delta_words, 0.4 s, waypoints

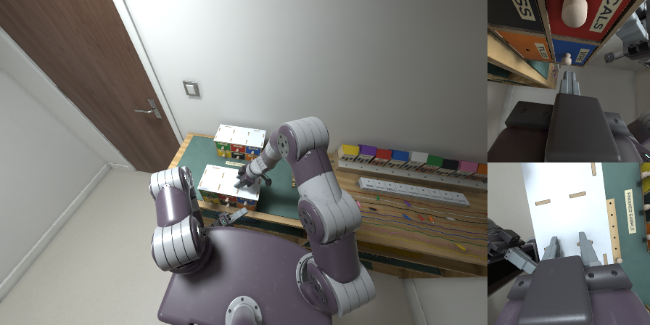R -25 693 394, -50 86 10, 20 1 98, 40. L 4 750 268, 84 -1 54, 2 -100 -4, 0. Base. Camera 869, 0 81 59, 100 0 0

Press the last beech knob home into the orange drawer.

R down 12 near 1 tipright 1 open 1 L left 16 up 55 away 10 tipaway 26 cw 8 tipleft 11 open 27 B500500500
